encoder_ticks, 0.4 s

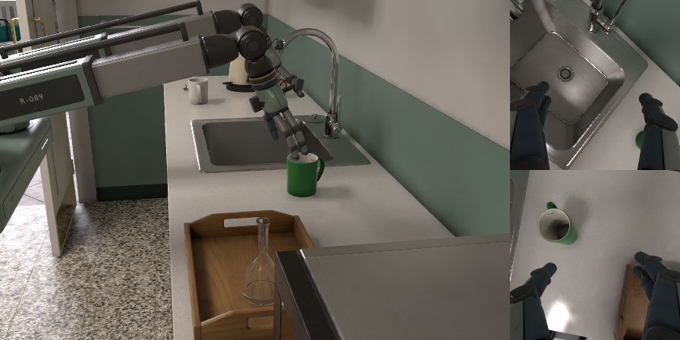R joints 0 102 202 4 -82 77, 744 -149 177, 35 7 -93, 23 -97 1, 114, tips 0 -66 145, 12 65 147, -12 65 147. L joints 4 102 261 -8 -78 125, 812 256 197, 40 16 -90, 60 -79 13, 126, tips 0 75 145, 12 -73 147, -12 -74 147. Torso joints 677. Camera 480 -1337 582, 15 92 -36, 99 -16 1
2046,3208,202,2096,1120,2922,114,0,-66,145,12,65,147,-12,65,147,2094,3209,261,1960,1163,3470,126,0,75,145,12,-73,147,-12,-74,147,677

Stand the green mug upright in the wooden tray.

1953,3166,221,2060,1220,3036,114,0,-66,145,12,65,147,-12,65,147,2094,3209,261,1960,1163,3470,126,0,75,146,12,-74,147,-12,-74,147,677
